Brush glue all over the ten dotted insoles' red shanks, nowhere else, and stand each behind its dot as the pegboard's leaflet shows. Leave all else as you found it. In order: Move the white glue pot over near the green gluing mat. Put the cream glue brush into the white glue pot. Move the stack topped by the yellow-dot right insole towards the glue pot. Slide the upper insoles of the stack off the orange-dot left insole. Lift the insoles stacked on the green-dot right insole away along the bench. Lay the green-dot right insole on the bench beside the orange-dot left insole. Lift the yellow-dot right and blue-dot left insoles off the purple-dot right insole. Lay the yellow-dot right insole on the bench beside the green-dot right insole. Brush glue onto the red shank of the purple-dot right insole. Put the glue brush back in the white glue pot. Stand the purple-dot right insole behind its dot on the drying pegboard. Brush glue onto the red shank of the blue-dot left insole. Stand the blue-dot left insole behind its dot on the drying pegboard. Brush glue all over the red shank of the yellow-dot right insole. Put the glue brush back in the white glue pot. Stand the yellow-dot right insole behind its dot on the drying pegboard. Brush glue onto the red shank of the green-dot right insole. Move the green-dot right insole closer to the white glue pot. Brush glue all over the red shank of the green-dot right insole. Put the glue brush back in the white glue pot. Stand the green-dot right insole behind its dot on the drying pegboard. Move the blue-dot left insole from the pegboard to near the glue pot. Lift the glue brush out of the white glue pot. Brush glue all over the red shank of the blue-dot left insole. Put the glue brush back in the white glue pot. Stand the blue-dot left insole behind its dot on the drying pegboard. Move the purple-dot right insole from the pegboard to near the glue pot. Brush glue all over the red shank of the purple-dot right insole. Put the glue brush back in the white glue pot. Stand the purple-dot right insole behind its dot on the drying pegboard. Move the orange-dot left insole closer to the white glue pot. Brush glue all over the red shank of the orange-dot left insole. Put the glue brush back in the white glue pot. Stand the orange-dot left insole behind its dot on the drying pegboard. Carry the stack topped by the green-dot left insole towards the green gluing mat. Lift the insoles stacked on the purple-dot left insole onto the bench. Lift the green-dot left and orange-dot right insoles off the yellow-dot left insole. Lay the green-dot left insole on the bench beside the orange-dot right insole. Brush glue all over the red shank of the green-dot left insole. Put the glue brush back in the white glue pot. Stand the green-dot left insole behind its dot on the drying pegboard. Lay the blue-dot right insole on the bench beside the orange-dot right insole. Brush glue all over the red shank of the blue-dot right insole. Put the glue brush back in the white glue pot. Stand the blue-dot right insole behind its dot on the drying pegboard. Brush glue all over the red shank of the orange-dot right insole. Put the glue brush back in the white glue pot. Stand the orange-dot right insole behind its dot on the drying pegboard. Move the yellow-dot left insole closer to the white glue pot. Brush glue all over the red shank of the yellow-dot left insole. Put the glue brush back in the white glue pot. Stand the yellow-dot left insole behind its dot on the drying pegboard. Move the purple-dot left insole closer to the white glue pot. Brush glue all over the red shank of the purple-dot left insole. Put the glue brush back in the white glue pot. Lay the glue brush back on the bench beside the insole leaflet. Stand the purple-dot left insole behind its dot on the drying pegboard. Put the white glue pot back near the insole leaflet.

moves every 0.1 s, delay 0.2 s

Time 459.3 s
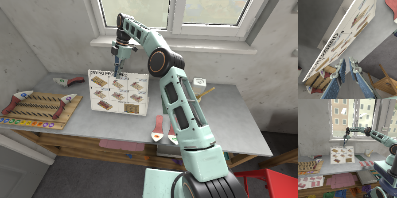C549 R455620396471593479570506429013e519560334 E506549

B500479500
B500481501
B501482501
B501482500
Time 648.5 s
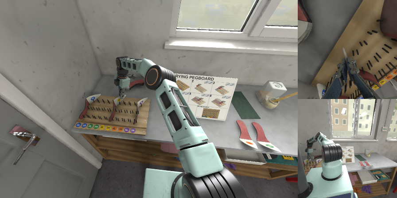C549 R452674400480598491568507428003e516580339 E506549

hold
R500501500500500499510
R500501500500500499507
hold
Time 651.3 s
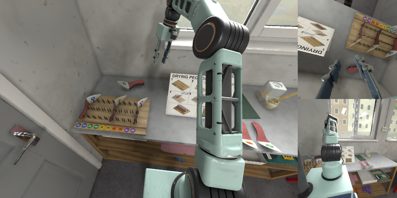C549 R520600407482598496412482457046e547537323 E506549

hold
hold
hold
B500498500
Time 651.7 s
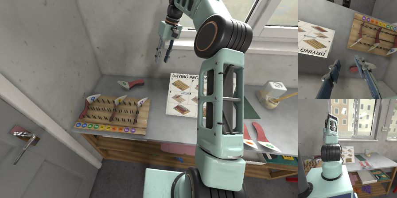C549 R522599407482598496410482460046e548536323 E506549

B500496500
B500493500
B500491500
B500490500
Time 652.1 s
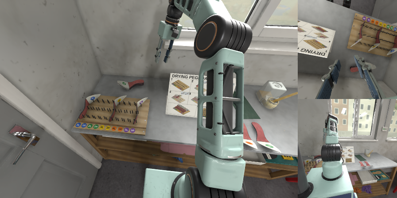C549 R522599407482598495410482460046e548536323 E506549

B500488500
B501486500
B501483500
B500482500
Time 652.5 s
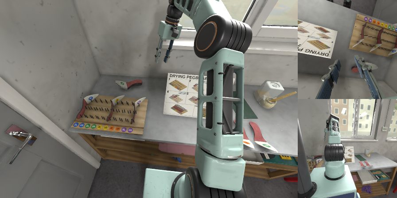C549 R522599407482598495410482460046e548536323 E506549

B500480500
B500478500
B501476500
B501475500
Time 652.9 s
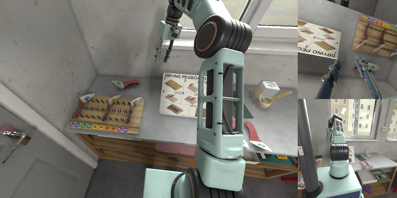C549 R522599407482598495410482460046e549536323 E506549

B501474500
B500471500
B500470500
B500469500
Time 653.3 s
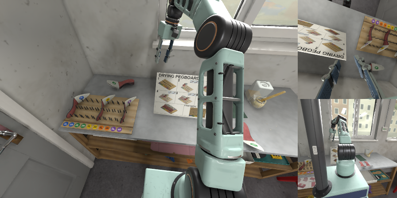C549 R522599407482598495410482460046e548536323 E506549

B501468500
B501466500
B501465500
B501464500
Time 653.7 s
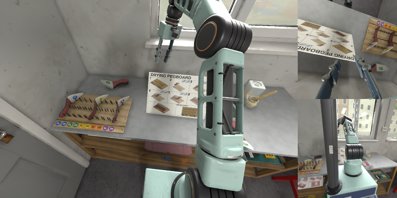C549 R522599407482598495410482460046e548536323 E506549

B501463500
B501463501
B500462500
B500461500
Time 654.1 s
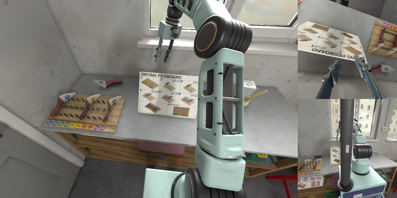C549 R522599407482598495410482460046e548536323 E506549

B501461500
B501460500
B501460500
B501460500
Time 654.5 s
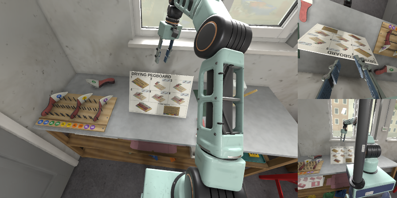C549 R522599407482598495410482460046e550536323 E506549

B501460500
B501460500
B501460500
B500461500
